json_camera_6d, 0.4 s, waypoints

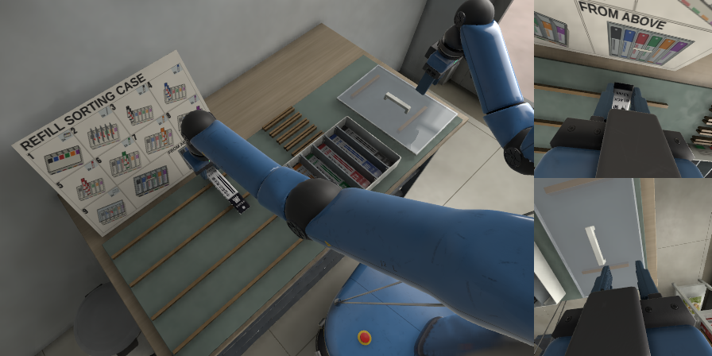R 452 -264 948, -2 42 91, 76 -59 28, 44. L -157 -24 913, -7 36 93, 75 -59 29, 33. Base. Camera 830, -5 -48 -87
{"right": {"position": [0.452, -0.264, 0.948], "rotation": [-0.651, -0.696, 0.304, 0.759, -0.585, 0.285], "gripper": 0.044}, "left": {"position": [-0.157, -0.024, 0.913], "rotation": [-0.655, -0.720, 0.230, 0.753, -0.593, 0.285], "gripper": 0.033}, "base": [0.000, 0.000, 0.000]}

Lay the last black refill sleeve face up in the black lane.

{"right": {"position": [0.452, -0.264, 0.947], "rotation": [-0.649, -0.698, 0.303, 0.760, -0.583, 0.286], "gripper": 0.044}, "left": {"position": [-0.086, -0.062, 0.895], "rotation": [-0.655, -0.720, 0.231, 0.753, -0.593, 0.286], "gripper": 0.000}, "base": [0.000, 0.000, 0.000]}
